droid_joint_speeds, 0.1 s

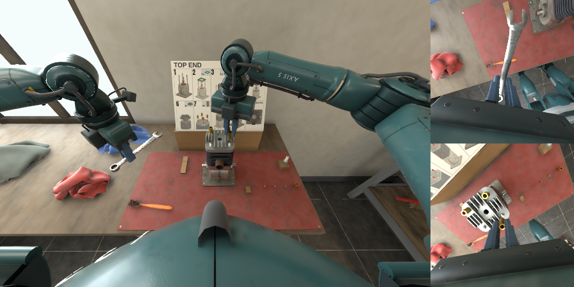R joints 91 21 -81 93 -88 99 -84, 455 -48 290, 0 0 -100, -40 -92 0, 12. L joints 109 62 -99 126 -80 91 31, 360 239 287, 1 1 -100, -53 -85 -1, 12. Torso joints 449. Base. Head 0 46. Camera 110 0 592, 70 0 -72, 0 -100 0

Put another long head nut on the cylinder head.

[-0.04, 0.00, -0.03, 0.01, -0.04, -0.04, 0.00, 1.00, 0.00, 0.00, 0.00, 0.00, 0.00, 0.00, 0.00, 1.00, 0.000, 0.000, 0.000, 0.00, 0.00, 0.00]
